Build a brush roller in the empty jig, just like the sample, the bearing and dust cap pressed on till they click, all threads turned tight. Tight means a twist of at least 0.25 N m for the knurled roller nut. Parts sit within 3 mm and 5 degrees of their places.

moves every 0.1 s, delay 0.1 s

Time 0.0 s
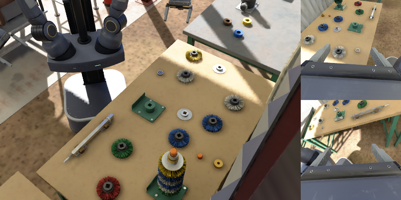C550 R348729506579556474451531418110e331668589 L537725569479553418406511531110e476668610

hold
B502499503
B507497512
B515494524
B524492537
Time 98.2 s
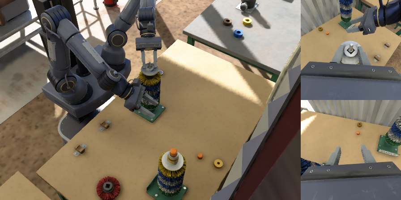C550 R508738432578561482478500403055e411666488 L503719473505559419400500494037e503685598

L499506501
hold
L499500501
hold
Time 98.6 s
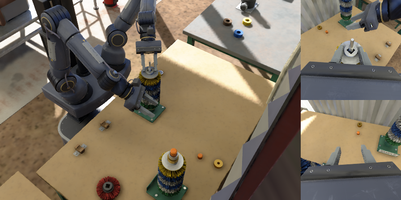C550 R508738432578561482478500403055e411666488 L503722473505559419400500494047e504685599

hold
hold
hold
R506504496 L499494508
R515510492499500499500 L500488517500499500500
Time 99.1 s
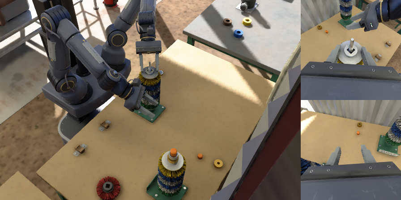C550 R509738432578561482478500403055e411666488 L503722473505559419400500494055e504685598

R526516487e534508488 L506485526500497500500
R532521484500500498500e543513486 L513487530500494500500
R538525481500499498500 L524496528501490500500
R541527480499499498500 L532507523501487500500e486501516
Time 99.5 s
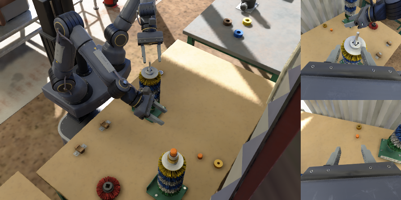C550 R520746426579559482478500403055e424669484 L507717484510559420401500487055e502688608

R542527479499499498500 L536521519502484501500
R542527478500499497500 L537532519502482501500
R542526478 L534536517502482501500
R542526479499500497500 L529535515502483500500
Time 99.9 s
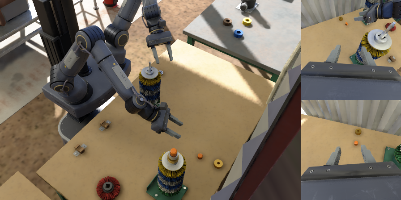C550 R538757417580557483479501402055e443680476 L522727492527561426406500465055e495687613

R543527479 L522528511501486500500e473477483
R542527478499499497500 L514519508501491500500e479482484
R543527479 L506510505e488490490
R543526480499499497500 L501503502500498500500e496496496
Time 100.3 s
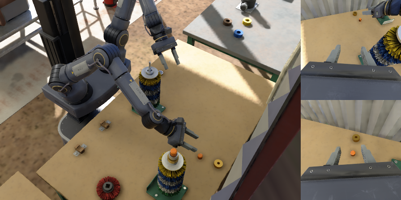C550 R555769408582555484480500402055e459696468 L531737496539562432413500450055e485679608

R541524481
R536522482499500498500
R528516486499500498500
R518510491
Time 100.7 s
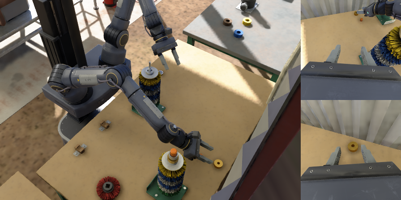C550 R571780400583553484481500402055e469717460 L531738496540562433414500449055e484678607

R509503496
hold
hold
hold
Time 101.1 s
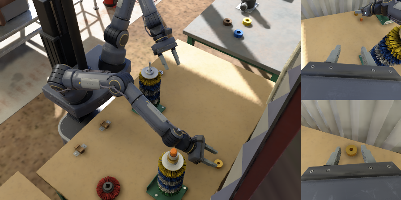C550 R575782398584552483481500402055e471725458 L531738496540562433414500449055e484678607

hold
R503504500
R507510499
R509515498 L499499500
R508515498
